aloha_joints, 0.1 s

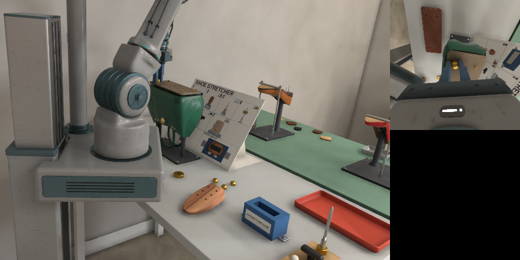R joints -42 33 48 99 -28 61 145, 172 497 288, 0 1 -100, 70 71 1, 19. Torso joints 554. Base. Camera 104 -886 555, 16 93 -32, 99 -14 9
[-0.737, 0.574, 0.846, 1.720, -0.489, 1.063, 2.527, 0.17, 0.554, 0.000, 0.000, 0.000]

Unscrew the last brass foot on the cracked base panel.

[-0.660, 0.634, 0.979, 1.720, -0.593, 1.105, 2.076, 0.00, 0.555, 0.000, 0.000, 0.000]
